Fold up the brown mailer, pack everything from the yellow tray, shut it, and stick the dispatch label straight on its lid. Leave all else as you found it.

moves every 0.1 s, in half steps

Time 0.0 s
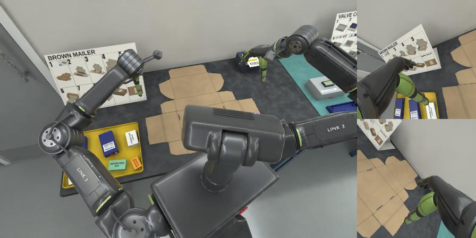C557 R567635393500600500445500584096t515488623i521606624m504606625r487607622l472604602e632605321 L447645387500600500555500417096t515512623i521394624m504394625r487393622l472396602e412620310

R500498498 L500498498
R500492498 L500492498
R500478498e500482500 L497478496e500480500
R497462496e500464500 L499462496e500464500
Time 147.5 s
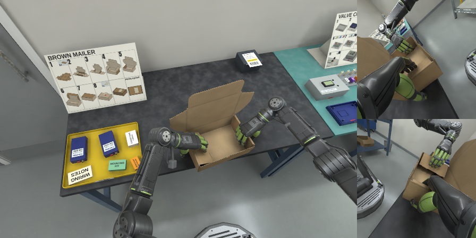C557 R572704348490596474407482468005t518536624i521555625m504556624r487555622l472561609e623656304 L509695333514599504404515477082t515501624i520404625m504404625r488405622l473405606e462656256

L480534479
L480528477500498502500i501503500m501502500e482504475
L487516484i501504500
hold
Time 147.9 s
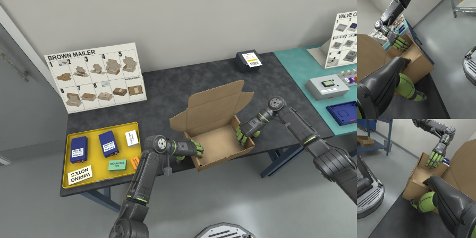C557 R572704348490596474407482468005t518536624i521555625m504556624r487555622l472561609e623656304 L505701329514599504404514476081t515501624i521405625m504406625r488405622l473405606e459658252

L500500500
Li501503501
L500500500498500500500t500495500m500501500r500505500l500511503
L504500499493498497500i500501500m499500500l500513503
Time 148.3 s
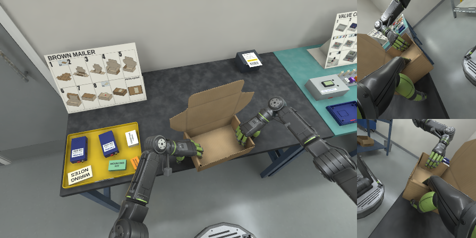C557 R572704348490596474407482468005t518536624i521555625m504556624r487555622l472561609e623656304 L505701328514599503404514475078t515498624i521405626m505406625r488408622l473411608e459658252

L510500496489494496500t500495500i500499500r500505500
L513500496485492494500t500495500i500499500r500505500l500501500
L513500496485492492500t500495500r500505500
L513500496485492492500t500495500r500499500
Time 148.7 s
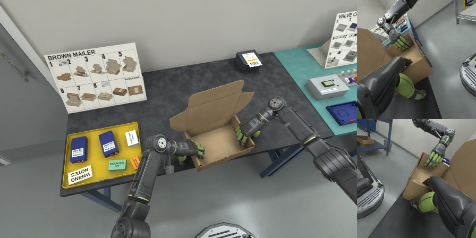C557 R572704348490596474407482468005t518536624i521555625m504556624r487555622l472561609e623656304 L508701327519598494407517468072t515492624i521404625m504406625r487412622l472415609e460658253

L513500496485492492500t500495500
L513500496485492494500t500496500r500499500
L512502496487492494500t500496500
L508502499491496495500t500496500
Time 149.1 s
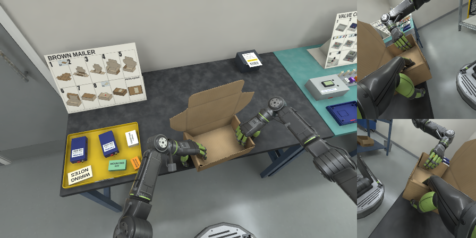C557 R572704348490596474407482468005t518536624i521555625m504556624r487555622l472561609e623656304 L511701326525596485409518462067t515487624i521404625m504406625r487410622l472414609e461659254

hold
Lt500497500
Lt500497500
hold
Lt500501500i500501500l500497500
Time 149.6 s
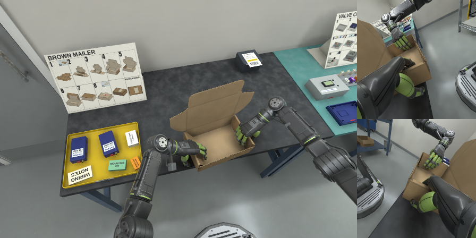C557 R572704348490596474407482468005t518536624i521555625m504556624r487555622l472561609e623656304 L511701326525596485409518462063t515483624i521404625m504406625r487410622l472414609e462659254

Lt501489498i500508501m500504500r500502500l500495500
Lt502473493i499516501m500509499r500504500
Lt504460485i499524499m501514498r500506500l500499500
Lt503468487i499521498m501513499r500507500l500504501
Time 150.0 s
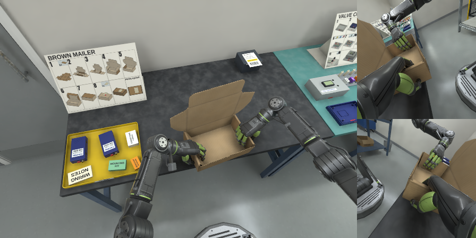C557 R572704348490596474407482468005t518536624i521555625m504556624r487555622l472561609e623656304 L511701326525596485409517462024t517459618i520422626m504418624r487414621l472409609e462659254

Lt502476489i500521495m500514498r500506500l500503501
Lt503474488i500517495m500513498r500506500l500505501
Lt503473486i500518495m500511498r500506500
Lt503472485i500517496r500506499
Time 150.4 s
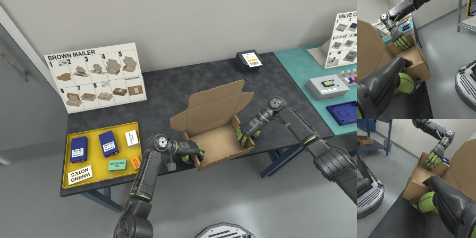C557 R572704348490596474407482468005t518536624i521555625m504556624r487555622l472561609e623656304 L510701326524596484409517462016t517457620i520427625m504426624r487422621l472414610e462659254

Lt504472484i500517496m500510498r500506499l500502500
Lm500509498r500506499
Lt504472484
Li500514497m500506499r500504500l500502500
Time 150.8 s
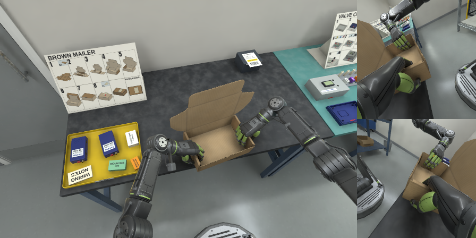C557 R572704348490596474407482468005t518536624i521555625m504556624r487555622l472561609e623656304 L510701326524596485409517463013t517456620i521429625m504428624r487427621l473415609e462659254

Li500513497
Ll500502500
Lr501504500l500502500
hold
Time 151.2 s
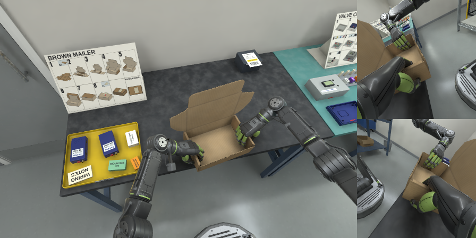C557 R572704348490596474407482468005t518536624i521555625m504556624r487555622l472561609e623656304 L510701326524596485409517463012t517456620i521430625m504429624r488428621l473417609e462659254

Lt504472483l499502500
Lr500502500l499502500
hold
Lm500505498l500503500
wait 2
